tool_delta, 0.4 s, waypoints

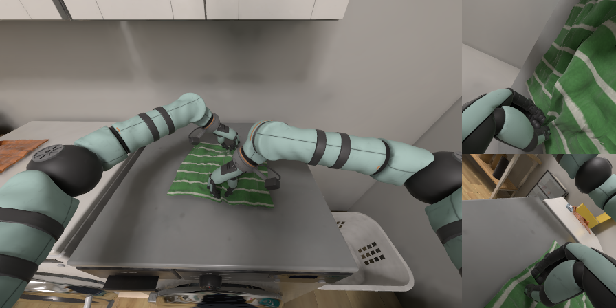R -22 364 244, -3 100 0, -100 -3 -4, 10, tips 13 29 104, 18 52 105, 4 52 106. L -9 365 446, 2 97 24, -100 3 -5, 2, tips 13 -36 102, 18 -49 103, 4 -51 104. Base. Head 0 24. Camera 466, 0 66 75, 100 0 0

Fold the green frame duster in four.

R500499504500500500490t501514495i499489497m500494497 L501501505500500500498t501492497i499507499m500505499 B500500500 E501500
